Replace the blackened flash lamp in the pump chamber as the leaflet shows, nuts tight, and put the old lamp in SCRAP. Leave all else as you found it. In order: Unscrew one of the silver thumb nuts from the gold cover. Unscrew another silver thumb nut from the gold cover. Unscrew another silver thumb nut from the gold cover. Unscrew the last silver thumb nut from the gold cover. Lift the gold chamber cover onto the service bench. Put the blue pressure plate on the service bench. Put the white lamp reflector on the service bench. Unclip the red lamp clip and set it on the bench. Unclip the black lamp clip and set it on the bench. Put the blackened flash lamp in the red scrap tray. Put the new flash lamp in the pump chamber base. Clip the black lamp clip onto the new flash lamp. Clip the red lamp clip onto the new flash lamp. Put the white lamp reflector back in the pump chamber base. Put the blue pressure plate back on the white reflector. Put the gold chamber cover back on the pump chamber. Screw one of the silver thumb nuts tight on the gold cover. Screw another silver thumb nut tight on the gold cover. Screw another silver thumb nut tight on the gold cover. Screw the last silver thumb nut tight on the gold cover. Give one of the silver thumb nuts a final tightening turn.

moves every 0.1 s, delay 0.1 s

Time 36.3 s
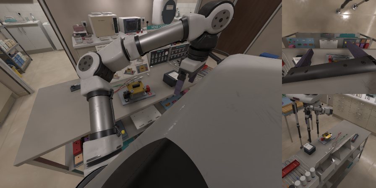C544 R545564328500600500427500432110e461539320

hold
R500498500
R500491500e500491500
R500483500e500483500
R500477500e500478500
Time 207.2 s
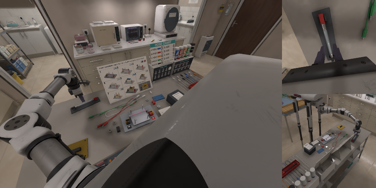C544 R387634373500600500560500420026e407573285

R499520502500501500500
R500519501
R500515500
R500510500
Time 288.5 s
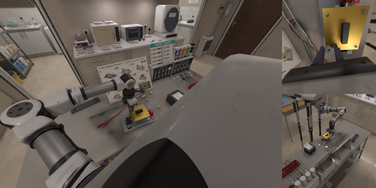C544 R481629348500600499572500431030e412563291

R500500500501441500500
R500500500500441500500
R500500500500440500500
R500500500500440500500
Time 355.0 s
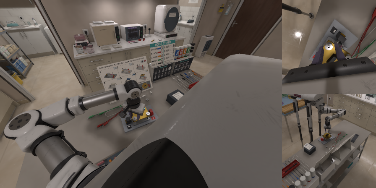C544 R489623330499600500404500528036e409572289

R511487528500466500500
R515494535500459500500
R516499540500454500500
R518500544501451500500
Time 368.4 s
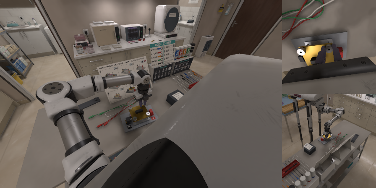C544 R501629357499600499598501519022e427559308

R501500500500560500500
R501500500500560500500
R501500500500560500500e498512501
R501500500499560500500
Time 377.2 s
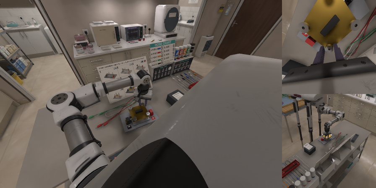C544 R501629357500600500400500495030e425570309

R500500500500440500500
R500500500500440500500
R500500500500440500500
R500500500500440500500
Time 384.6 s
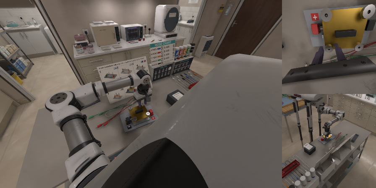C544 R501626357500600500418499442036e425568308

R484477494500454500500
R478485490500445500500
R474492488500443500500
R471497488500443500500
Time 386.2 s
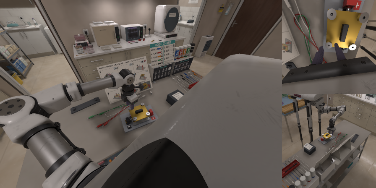C544 R481625348500600499565500424036e412559290

R500512499
R500508500
R500504500
hold
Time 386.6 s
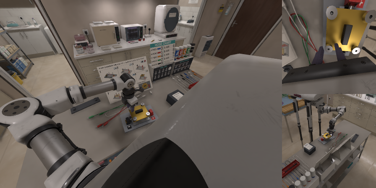C544 R481629348499600499565500424036e412561291

hold
R500500500
R500500500500500500475
hold
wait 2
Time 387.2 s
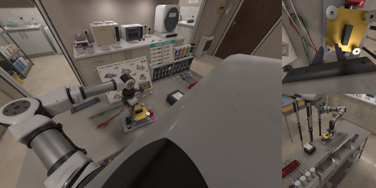C544 R481629348499600500565500424027e412561291

R501500500
hold
R501500500500502500500
R501500500500514500500
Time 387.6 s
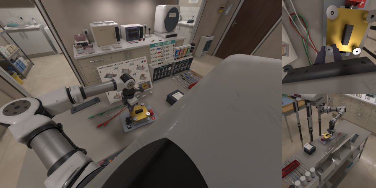C544 R481629348499600500565500424023e412561291

R501500500500528500500
R501500500500543500500
R501500500500553500500
R501500500499547500500e498511501
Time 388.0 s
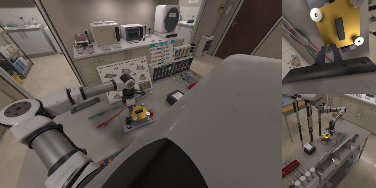C544 R481629348499600500512500401023e411563291

R501500500499537500500
R501500500500532500500
R500500500500531500500
R499500500500530500500
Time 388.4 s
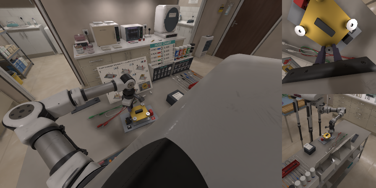C544 R481629348499600499462499408022e411566291

R500500500500530500500
R500500500500530500500
R500500501500531500500
R500500501500531500500
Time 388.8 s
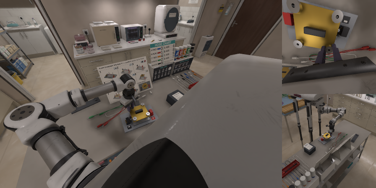C544 R481629348500600500425499433022e411568291

R500500501500529500500
R500500501500523500500
R500500500500492500500
hold
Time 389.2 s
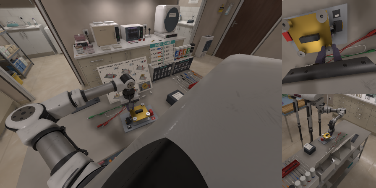C544 R481629348500600499416499446022e411568291

hold
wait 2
R500500500500499500528
hold
hold
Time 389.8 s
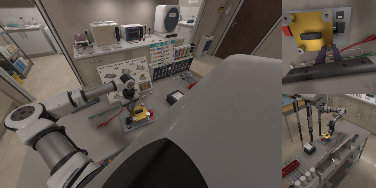C544 R481629348500600499416499445030e411568291

hold
hold
hold
R500496500
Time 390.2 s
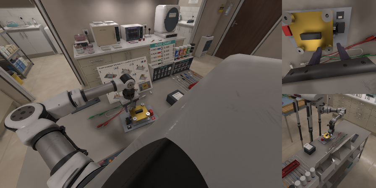C544 R481629348500600499417499445050e411568291

R500486500
R500476499
R500468496
R501463491
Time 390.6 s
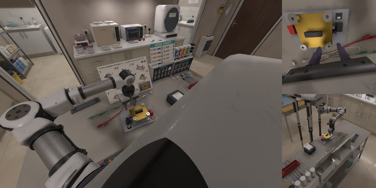C544 R481620347500600500417500445050e411563290

R501461483
R501461478
R501462475
R502465476
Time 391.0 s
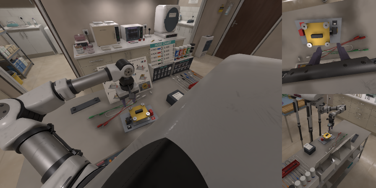C544 R481601337500600500417500445050e410554284

R502473481
R501482488
R500492494
hold
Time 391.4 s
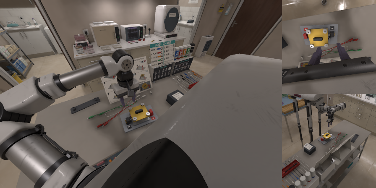C544 R482595333500600500417499445050e409550281

R500500500
hold
hold
hold
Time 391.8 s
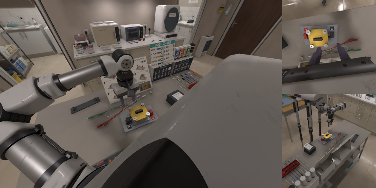C544 R482595333500600499417499445050e409550281

hold
hold
hold
hold
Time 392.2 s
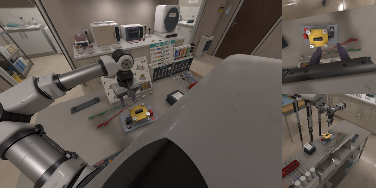C544 R482595333500600499417499445050e409550281

done
